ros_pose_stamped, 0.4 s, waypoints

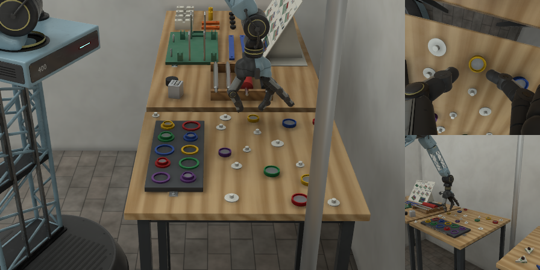R 656 368 61, -1 0 -100, 81 58 -1, 49, tips 0 -37 176, 30 125 157, 0 35 178, -30 125 157. Camera 1299 -1281 934, -39 78 -49, 90 44 0
pose: {position: {x: 0.6563, y: 0.3683, z: 0.0606}, orientation: {x: -0.457, y: -0.889, z: 0.004, w: 0.003}}
gripper: {position: 0.0487}
thumb: {thumb_x: 0.0000, thumb_y: -0.0370, thumb_z: 0.1760}
index: {index_x: 0.0303, index_y: 0.1246, index_z: 0.1571}
middle: {middle_x: 0.0000, middle_y: 0.0351, middle_z: 0.1779}
ring: {ring_x: -0.0303, ring_y: 0.1249, ring_z: 0.1566}

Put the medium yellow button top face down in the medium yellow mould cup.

pose: {position: {x: 0.6632, y: 0.3773, z: 0.0324}, orientation: {x: -0.457, y: -0.889, z: -0.001, w: -0.002}}
gripper: {position: 0.0478}
thumb: {thumb_x: 0.0000, thumb_y: -0.0371, thumb_z: 0.1759}
index: {index_x: 0.0303, index_y: 0.1241, index_z: 0.1580}
middle: {middle_x: 0.0000, middle_y: 0.0351, middle_z: 0.1778}
ring: {ring_x: -0.0303, ring_y: 0.1255, ring_z: 0.1559}
